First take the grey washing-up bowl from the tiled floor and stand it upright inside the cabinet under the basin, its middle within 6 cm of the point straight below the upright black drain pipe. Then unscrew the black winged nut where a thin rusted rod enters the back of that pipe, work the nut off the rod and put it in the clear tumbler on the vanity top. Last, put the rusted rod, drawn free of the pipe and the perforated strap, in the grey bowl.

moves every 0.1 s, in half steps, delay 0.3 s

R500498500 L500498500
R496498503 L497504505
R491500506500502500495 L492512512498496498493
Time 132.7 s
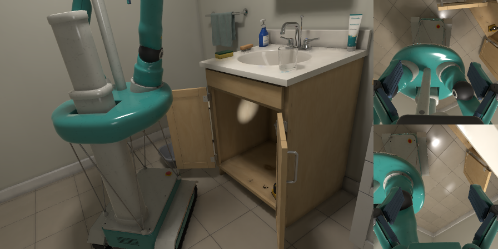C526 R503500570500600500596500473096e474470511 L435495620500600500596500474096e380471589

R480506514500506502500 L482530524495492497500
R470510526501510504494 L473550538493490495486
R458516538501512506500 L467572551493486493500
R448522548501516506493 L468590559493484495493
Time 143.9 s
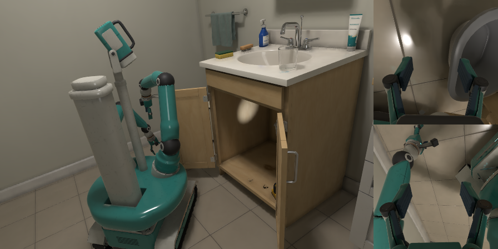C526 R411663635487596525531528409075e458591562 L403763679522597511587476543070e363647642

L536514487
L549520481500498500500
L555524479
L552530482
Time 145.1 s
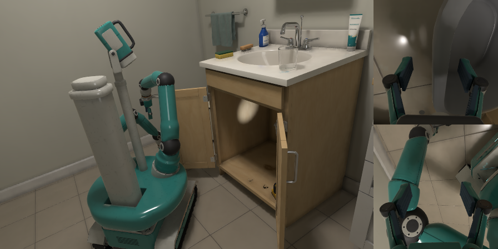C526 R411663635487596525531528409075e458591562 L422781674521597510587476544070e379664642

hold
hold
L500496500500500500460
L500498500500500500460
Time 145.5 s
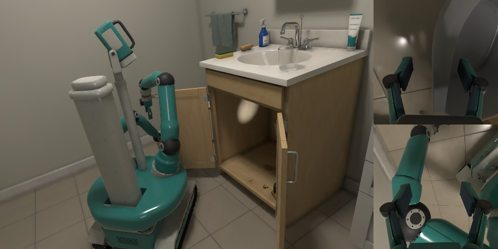C526 R411663635487596525531528409075e458591562 L422782674521597511587476544070e379666642

L500498500500500500460
hold
L500496500500500500460
L500496500500500500460
L500498500500500500464
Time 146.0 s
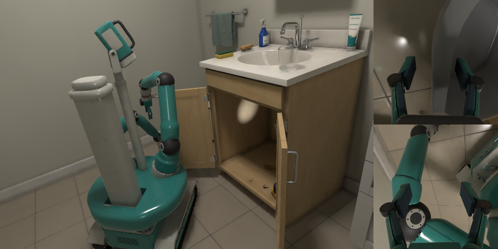C526 R411663635487596525531528409075e458591562 L422782674521597511587476544043e379666642

hold
hold
L500498498
hold
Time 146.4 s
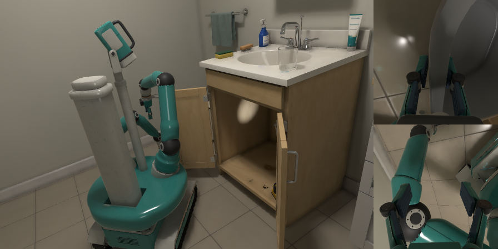C526 R411663635487596525531528409075e458591562 L422782674521597510587476544019e379666642

L500492502
L499484504
L500468512
L501454518
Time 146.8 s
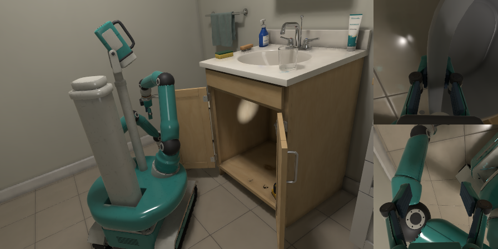C526 R411663635487596525531528409075e458591562 L422782674521597510587476544019e379666642

L502438522502500498500
L499424525503500495500
L488408525504500491500
L477394519506500487500
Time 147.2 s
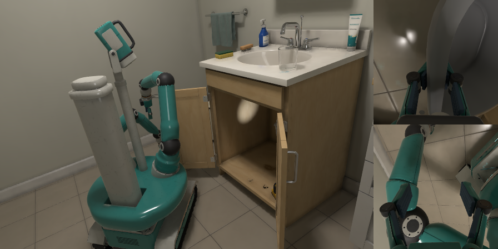C526 R411663635487596525531528409075e458591563 L422772678521597510587477544017e379659642

L465390509506500487500
L457392500504500491500
L451396491503500493500
L449396487503502495500
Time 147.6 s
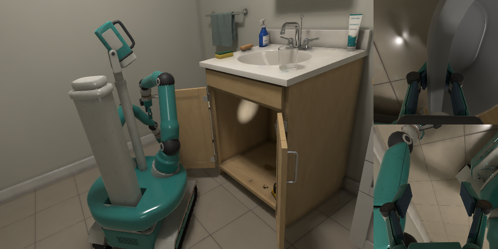C526 R411663635487596525531528409075e458591563 L417751681528595513585469542017e370642639

L446398482
L445400478502502498500
L442402474502504498500
L440404473500504498500
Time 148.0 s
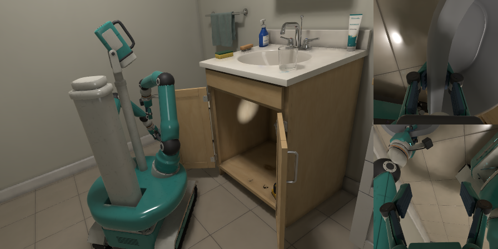C526 R411663635487596525531528409075e458591563 L406729678530594515585467541017e359624631

L440404471500504498500
L439406469500506500500
L436408465502506500500
L438412465502506502500
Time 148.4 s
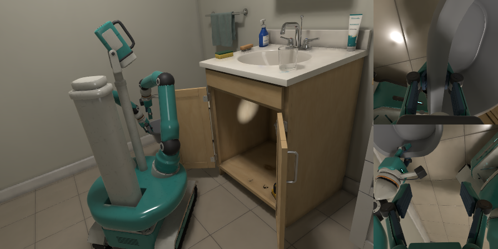C526 R411663635487596525531528409075e458591563 L395712673531594514586466538017e348609619

L443422468502506502500
L452434472502506502500
L466454480502504502500
L480470490500502502500
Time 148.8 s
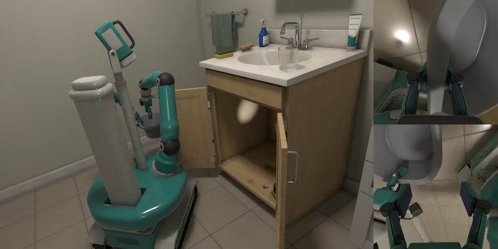C526 R411663635487596525531528409075e458591563 L380693665530594514589467532017e339599603

L491486496500502500500
hold
hold
hold
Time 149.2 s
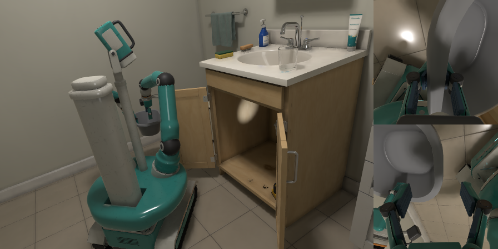C526 R411663635487596525531528409075e458591563 L377688663528595513590469530017e336597597

R500506498
R498516500 L500494500501500496500
R496534503498502502500
R494550503
R493560503498502502500
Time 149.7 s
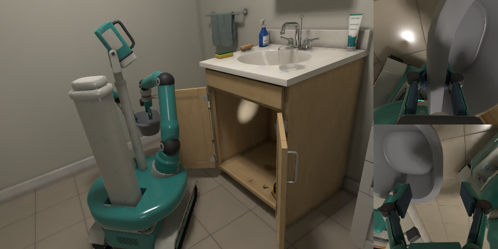C526 R411664635487596525531528409075e458591563 L377688663529595513590468530017e336597597

R493560505
R493556507
R494548509
R494540509
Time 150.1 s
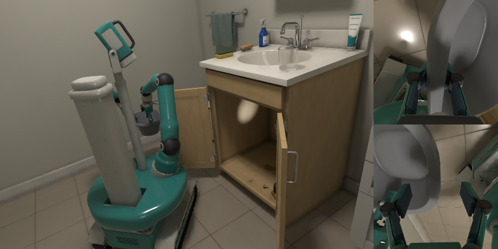C526 R409678636486596524529527408075e456593568 L377688663529595514590468530017e336597597

R496532509
R497522505
R498512502
R498504500500500500500
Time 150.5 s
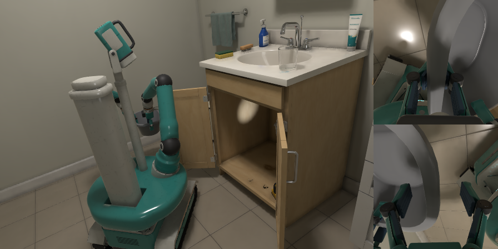C526 R408687638486596524529527408075e453595574 L377688663529595514590468530017e336597597

hold
hold
R500496500500500500460
R500496500500500500460
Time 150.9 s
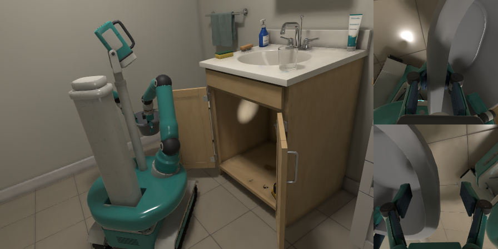C526 R407689638486596524529527408075e453596575 L377688663529595514590468530017e336597597

R500498500500500500460
hold
R500498500500500500460
R500496498500500500460
R500496498500500500460
R500498500500500500465
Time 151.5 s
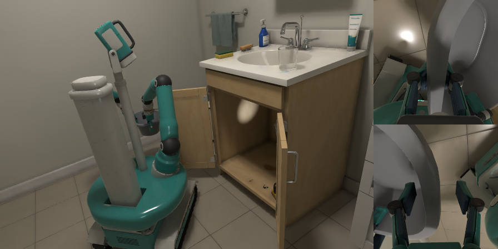C526 R407689638486596523529527408049e453596575 L377688663529595514590468530017e336597597

R500498500
hold
hold
hold
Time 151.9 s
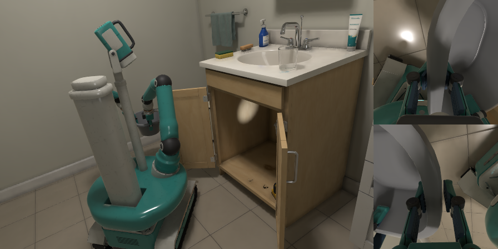C526 R407689639486596523529527408020e453596575 L377688662529595513590468529017e336597597

hold
hold
L500494500502500498500
hold
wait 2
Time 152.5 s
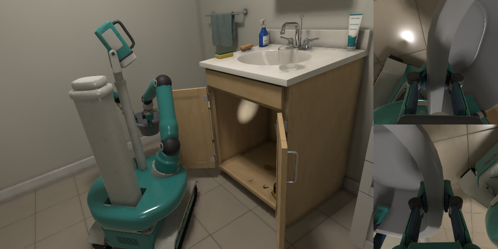C526 R407688639486596523529527408019e453596575 L377688662529595513590468529017e336597597

L500494500
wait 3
L500498500500500500540
L500498500500500500540
L498496500500500500540
L498494500502500500540
L500498498502500500536
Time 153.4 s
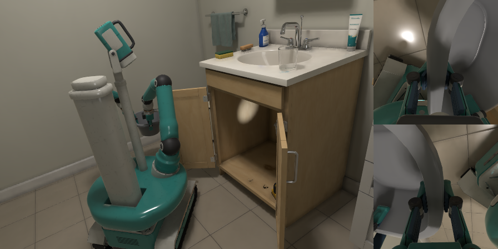C526 R407689638485596523529526408019e453596575 L377688662528595513590469529017e336597597

hold
hold
hold
L500494498
